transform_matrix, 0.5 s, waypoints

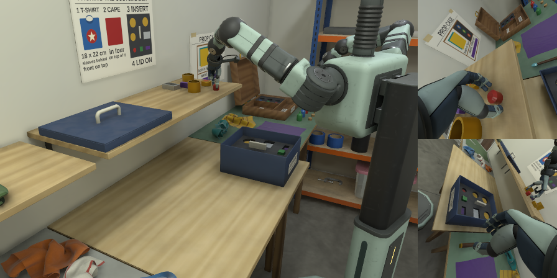R 400 -280 282, 0 0 -100, 31 95 0, 35, tips 12 15 104, 17 63 106, 3 63 105, -11 64 102. L 639 87 364, 0 0 -100, -85 53 0, 44, tips 13 -11 104, 20 -68 105, 5 -67 105, -8 -34 55. Base. Camera -429 994 693, 72 -58 -39, -63 -78 0
right matrix: -0.952 0.306 -0.001 0.400 0.306 0.952 0.003 -0.280 0.001 0.002 -1.000 0.282; gripper: 0.035; thumb: 0.012 0.015 0.104; index: 0.017 0.063 0.106; middle: 0.003 0.063 0.105; ring: -0.011 0.064 0.102
left matrix: -0.535 -0.845 0.002 0.639 -0.845 0.535 -0.002 0.087 0.000 -0.003 -1.000 0.364; gripper: 0.044; thumb: 0.013 -0.011 0.104; index: 0.020 -0.068 0.105; middle: 0.005 -0.067 0.105; ring: -0.008 -0.034 0.055
base: 0.000 0.000 0.000

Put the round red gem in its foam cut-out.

right matrix: -0.952 0.306 0.001 0.400 0.306 0.952 0.003 -0.280 0.000 0.003 -1.000 0.282; index: 0.017 0.064 0.106
left matrix: -0.534 -0.845 0.002 0.639 -0.845 0.534 -0.002 0.087 0.000 -0.003 -1.000 0.360; gripper: 0.037; thumb: 0.013 -0.016 0.104; index: 0.020 -0.063 0.105; middle: 0.005 -0.063 0.105
